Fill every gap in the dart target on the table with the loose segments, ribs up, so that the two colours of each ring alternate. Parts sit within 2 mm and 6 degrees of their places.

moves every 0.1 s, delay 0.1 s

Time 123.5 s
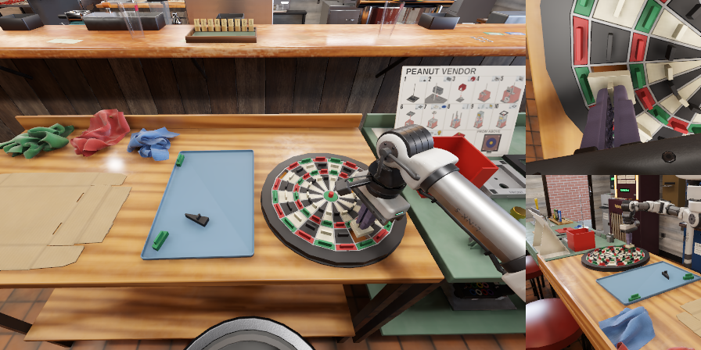C544 R562619327501600500468500595004e589573243

R501518499
R500515500
R500511500
R500508500500500500514
R500504500
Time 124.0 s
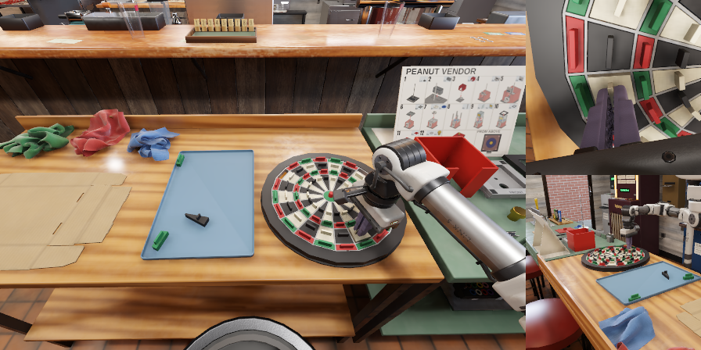C544 R562626327501600500468501595004e589577242

hold
hold
hold
hold
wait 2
R500491500
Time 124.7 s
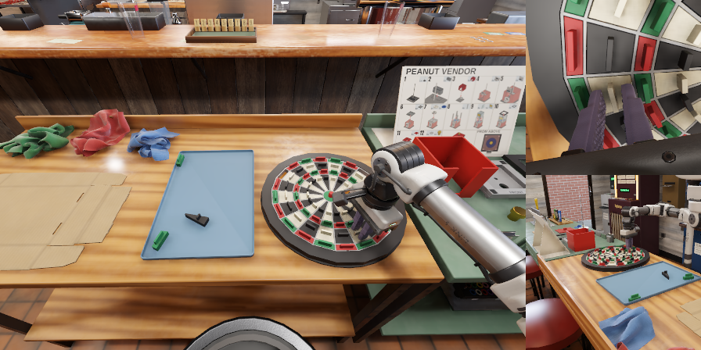C544 R562627327501600500469501595018e589577242

R498482500500501500500
R487479502500509500500
R474482503500518501500
R458487505500528501500
R445492506500535500500
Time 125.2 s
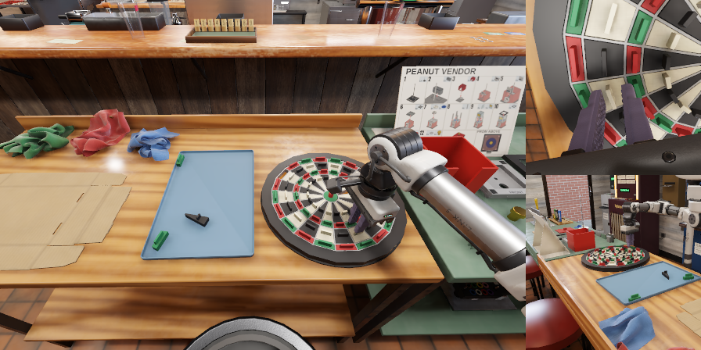C544 R557619328500600500482500598018e589572245

R438496507500538500500
R437499508500539501500
R438501507500539501500
R438501507500539500500
R438500507500538501500
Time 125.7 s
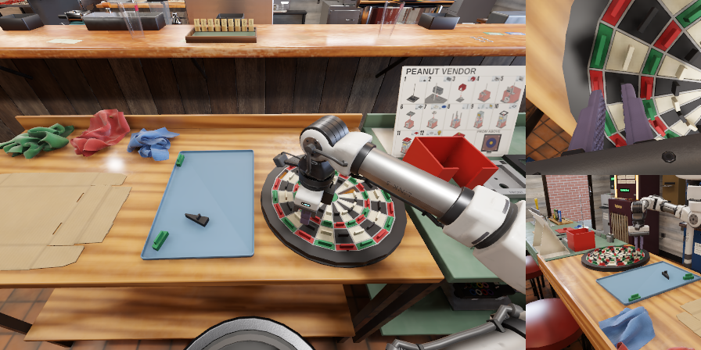C544 R525617332500600500548500588018e585562265

R438500508500538501500e475482552
R438500507500539501500e468481553
R438501507500539500500e464479551
R438502507500539500500e462494553
R438505507500539501500e459503552
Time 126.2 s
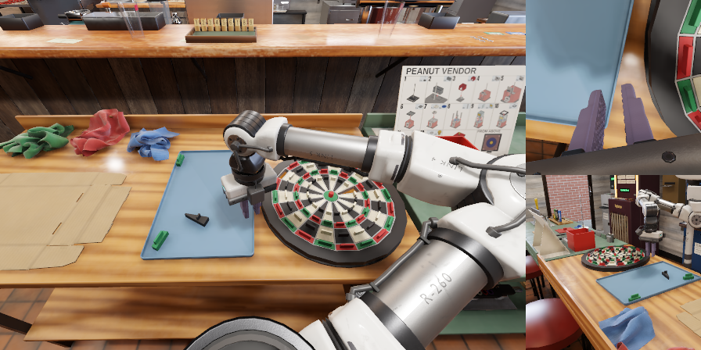C544 R492617336501600500594499535018e570550294

R439507508500539501500e455498546
R444508507500537500500e454500541
R459506504501528500500e468510530
R476505503501517500500e482509517
R490502501500508501500e492505507
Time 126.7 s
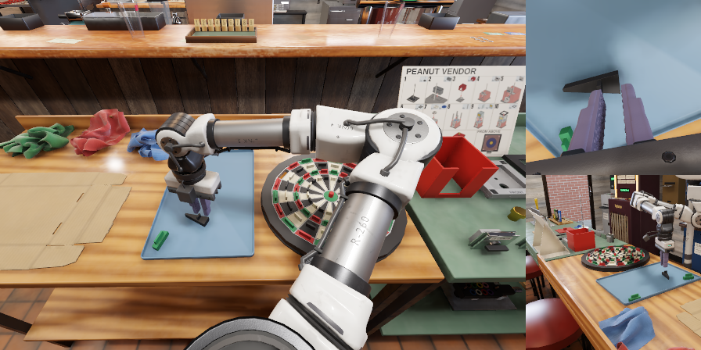C544 R462621340501600500596499471018e548552317

R497500501500503501500
hold
R501500500
R501502500
R501508500
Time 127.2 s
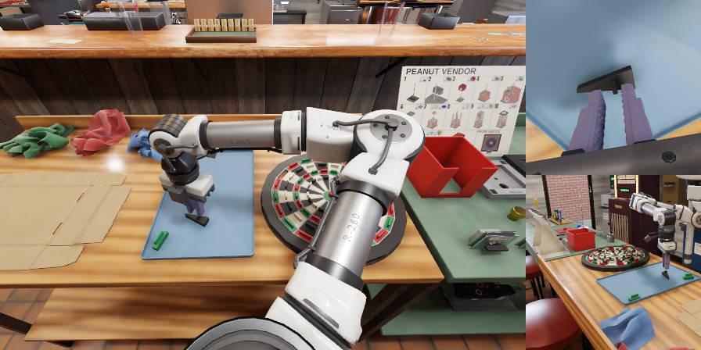C544 R459621340500600500593500464018e546553319

R501515501
R500515500500500499500
R499510500500500500482
R500505500500500500500
R501503500
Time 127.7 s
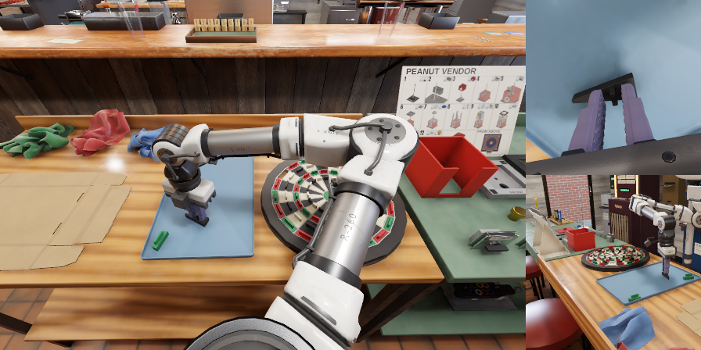C544 R460627341500600500593500464018e546556320

hold
hold
hold
hold
hold
R500487500
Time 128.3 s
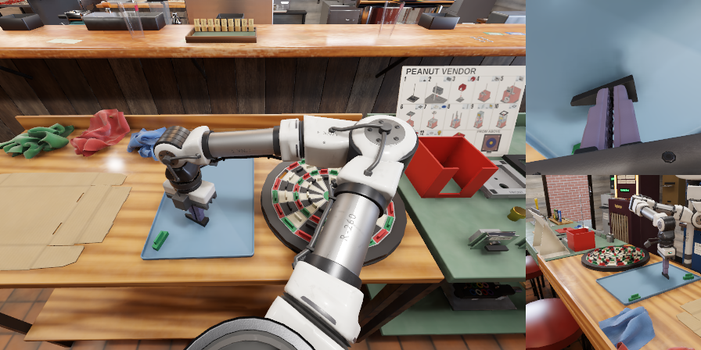C544 R460628340501600500593500464004e546556320

R502475500
R513471503500497500500
R527475506500494500500
R545482511500492500500
R559490513500490500500
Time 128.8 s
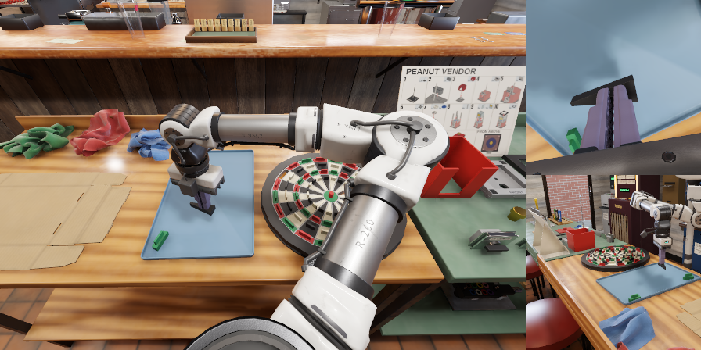C544 R468616342500600500595500469004e551551315

R565496514500488500500e542513463
R565499515500488499500e537515464
R565500515500489499500
R565500515500489500500
R565500515500488500500
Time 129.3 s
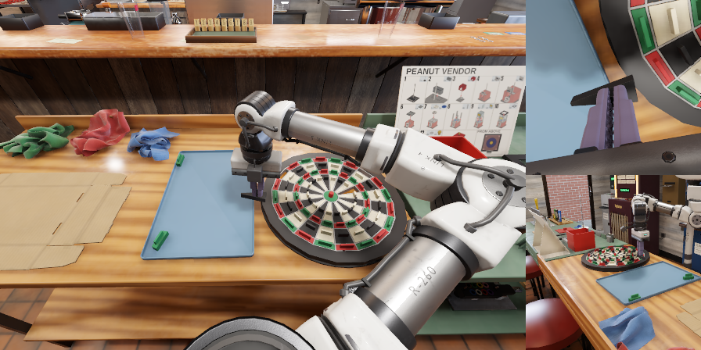C544 R506614350500600500600500492004e574558292

R565500515500488499500
R565501515500488499500
R565501515500488500500
R565503515500488500500
R564506515501489499500
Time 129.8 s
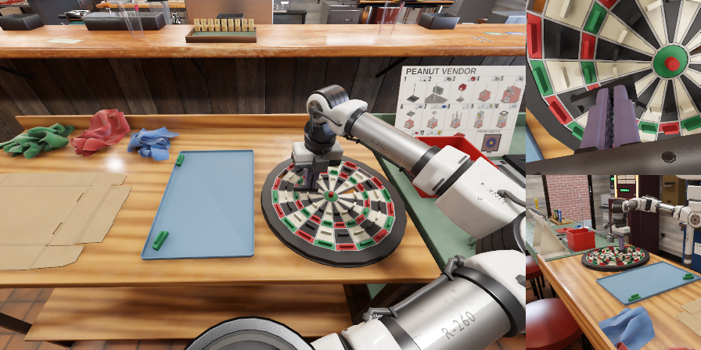C544 R538614357500600499599500512004e581563280

R563508515501489499500
R559509514500489499500
R543508510500491499500
R525505506500494499500
R510502503
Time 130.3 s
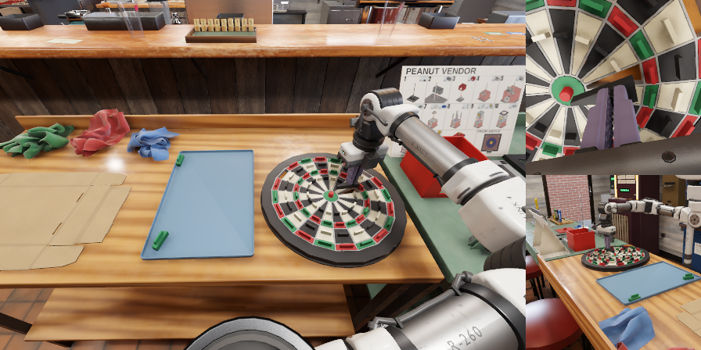C544 R567618363500600499596500529004e583567276

R502501501
hold
hold
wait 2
R500508501501500501500
R500515501
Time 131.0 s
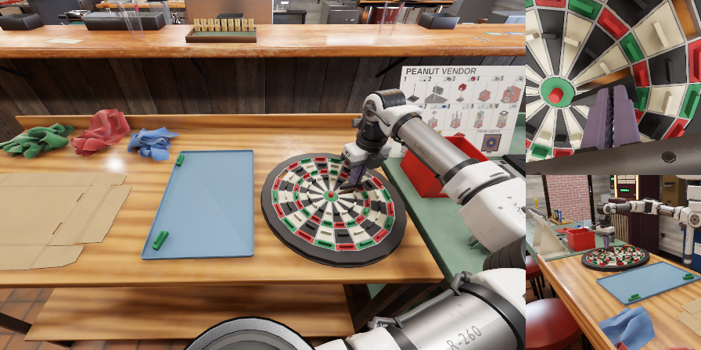C544 R568619364501600499595499531004e584567276

R500517500
R499514500
R500511500
R500508500500500500514
R500504500
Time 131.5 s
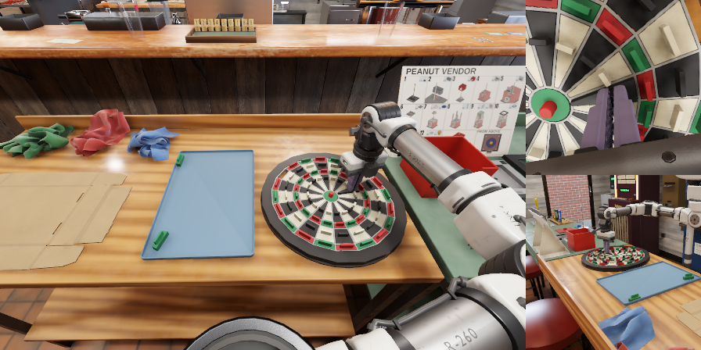C544 R568626364500600500595500531004e584571275

hold
hold
hold
hold
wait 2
R500491500
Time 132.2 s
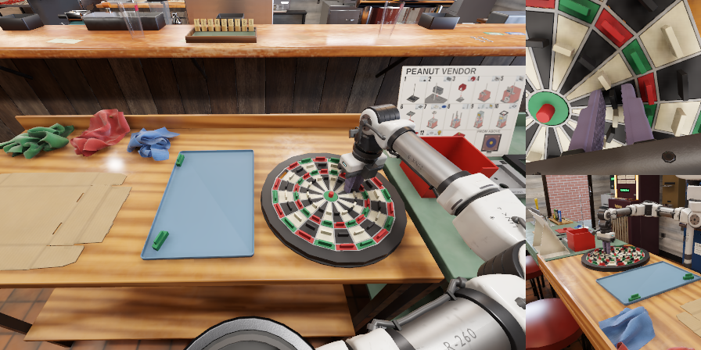C544 R568627364500600500595500531018e584572275

R498481501
R487478504500501500500
R472482507500502500500
R455487512500504500500e490495524
R442492516500505500500
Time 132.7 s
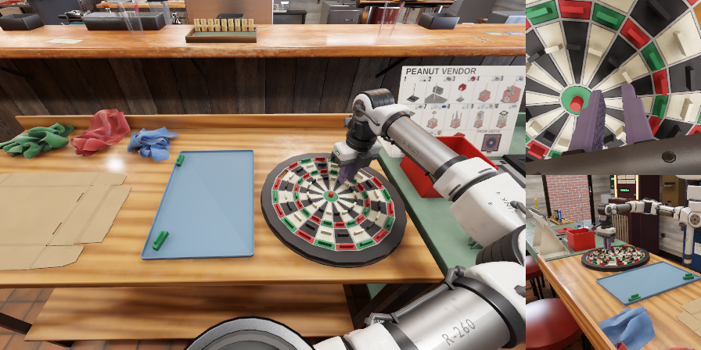C544 R557618367500600500596500528018e582567281

R435497518500505500500
R434499517500504500500
R434500517500504500500
R435500517500505500500
R435500518500505501500
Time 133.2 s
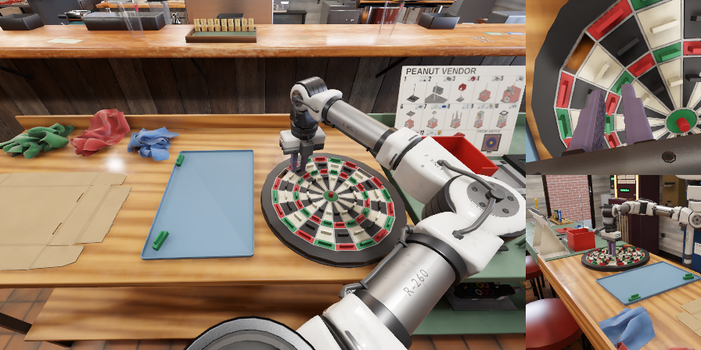C544 R525617376501600500598499520018e573565297

R434500518500505501500
R434500518500505500500
R435500517500505500500
R435500517500504500500
R435500517501504500500
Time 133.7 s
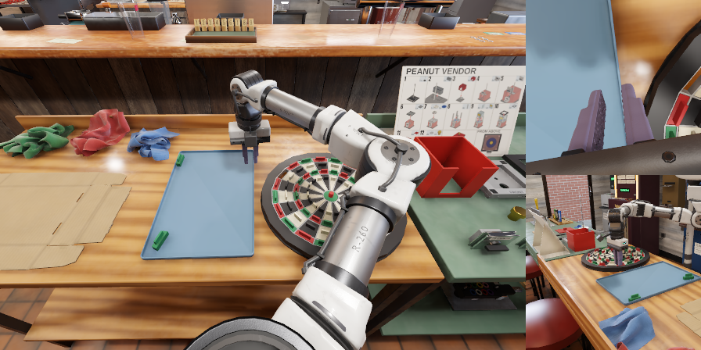C544 R490617386501600500599499511018e553563317

R434500518501505500500e447504529
R435501518500505500500
R435504518500505501500
R435505517501505501500
R436507517501504500500
